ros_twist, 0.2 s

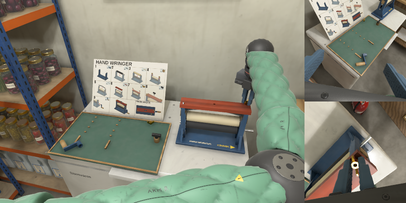R 578 -989 224, 1 0 -100, -79 -61 0, 13. L 693 -11 382, 18 -79 -59, -98 -19 -4, 110. Base. Camera -77 -567 735, 82 -5 -58, -10 -99 -6

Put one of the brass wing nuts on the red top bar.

right_twist: {linear: {x: 0.000, y: -0.001, z: 0.013}, angular: {x: 0.00, y: 0.00, z: -1.05}}
right_gripper: {position: 0.000}
left_twist: {linear: {x: 0.000, y: 0.000, z: 0.000}, angular: {x: 0.00, y: 0.00, z: 0.00}}
left_gripper: {position: 0.110}
cmd_vel: {linear: {x: 0.000, y: 0.000}, angular: {z: 0.00}}
